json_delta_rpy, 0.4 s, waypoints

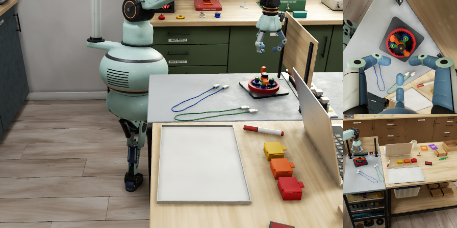R -198 -656 1047, -1 0 -100, -75 -66 1, 42, tips 0 -29 132, 25 14 132, -25 15 132. Base. Camera -1771 -955 1621, 80 36 -48, 41 -91 0

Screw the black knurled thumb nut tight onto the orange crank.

{"arm": {"position": {"x": 2.6, "y": 7.9, "z": 40.3}, "rotation": {"roll": 0.2, "pitch": -0.1, "yaw": 0.0}, "thumb": {"thumb_x": 0.0, "thumb_y": -0.2, "thumb_z": -0.2}, "index": {"index_x": 0.5, "index_y": 0.2, "index_z": -0.1}, "middle": {"middle_x": -0.2, "middle_y": 0.0, "middle_z": 0.0}}, "base": {"forward": -0.1, "left": 0.1, "turn_left": 0.0}}
